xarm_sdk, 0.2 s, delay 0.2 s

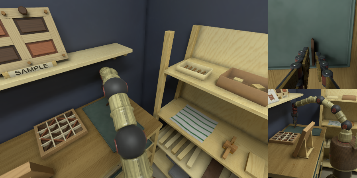R 600 -510 61, -1 0 -100, 94 -35 -1, 13. Base. Camera 20 108 774, 38 -71 -59, -88 -48 0
arm.set_servo_cartesian([600.0, -509.6, 60.6, -179.6, 0.0, 69.4])
arm.set_gripper_position(85)
base.move(0.0, 0.0, 0.0)

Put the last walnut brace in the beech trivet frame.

arm.set_servo_cartesian([600.4, -509.3, 52.5, -179.5, -0.1, 69.4])
arm.set_gripper_position(131)
base.move(0.1, -0.1, 0.0)
